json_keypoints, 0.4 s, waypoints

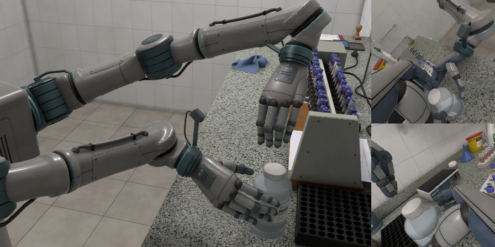R 597 285 111, 57 69 -44, 77 -64 0, 93, tips 15 -10 122, 21 103 119, 4 105 123, -13 105 119, -28 102 98. L 583 340 210, 0 1 -100, -7 100 1, 55, tips 15 -13 122, 21 -82 123, 4 -82 123, -12 -84 120, -27 -84 106. Camera 818 -303 589, -49 73 -48, 83 56 0
{"right": {"points": [528.6, 201.8, 163.4, 553.6, 321.0, 110.8, 640.9, 249.2, 110.9], "thumb": [14.9, -9.8, 122.0], "index": [21.3, 103.4, 119.0], "middle": [4.0, 105.1, 122.9], "ring": [-12.5, 105.4, 119.5], "little": [-28.4, 101.5, 98.4]}, "left": {"points": [582.4, 338.8, 330.5, 580.2, 377.1, 210.8, 585.7, 302.8, 210.1], "thumb": [14.8, -12.7, 121.9], "index": [20.9, -82.0, 123.2], "middle": [4.0, -82.3, 123.2], "ring": [-12.5, -83.7, 119.8], "little": [-27.4, -84.2, 105.8]}}

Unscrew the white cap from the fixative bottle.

{"right": {"points": [545.4, 221.4, 149.0, 572.3, 338.9, 96.6, 655.6, 270.5, 96.8], "thumb": [15.0, -3.3, 122.1], "index": [21.3, 99.4, 120.0], "middle": [4.0, 98.7, 122.9], "ring": [-12.5, 99.2, 119.7], "little": [-28.4, 97.5, 100.8]}, "left": {"points": [606.7, 306.6, 324.1, 604.8, 344.7, 204.4, 610.4, 270.5, 203.8], "thumb": [14.8, -12.9, 122.0], "index": [20.2, -81.6, 123.3], "middle": [4.0, -82.5, 123.2], "ring": [-12.5, -84.3, 119.7], "little": [-27.5, -84.1, 105.9]}}
